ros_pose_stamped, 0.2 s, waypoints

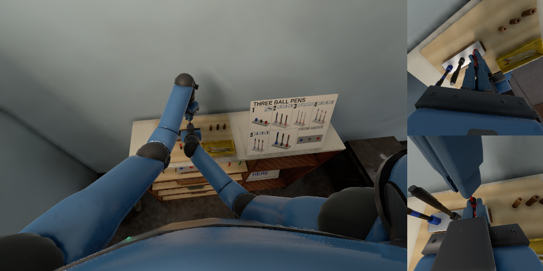R 634 -4 85, 87 0 -50, 0 -100 0, 10. L 633 -2 165, 1 0 -100, -68 -73 0, 8. Base. Camera 97 -6 859, 52 -7 -85, -13 -99 0
right_pose: {position: {x: 0.6343, y: -0.0039, z: 0.0852}, orientation: {x: 0.865, y: -0.001, z: 0.502, w: 0.002}}
right_gripper: {position: 0.0101}
left_pose: {position: {x: 0.6328, y: -0.0021, z: 0.1646}, orientation: {x: 0.931, y: -0.366, z: 0.004, w: 0.000}}
left_gripper: {position: 0.0083}
base: {forward: 0.0000, left: 0.0000, turn_left: 0.000}

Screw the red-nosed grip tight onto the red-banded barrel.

right_pose: {position: {x: 0.6347, y: -0.0047, z: 0.0854}, orientation: {x: 0.867, y: -0.003, z: 0.498, w: 0.001}}
right_gripper: {position: 0.0001}
left_pose: {position: {x: 0.6336, y: -0.0036, z: 0.1636}, orientation: {x: 0.931, y: -0.366, z: 0.000, w: -0.004}}
left_gripper: {position: 0.0004}
base: {forward: 0.0000, left: 0.0001, turn_left: 0.000}
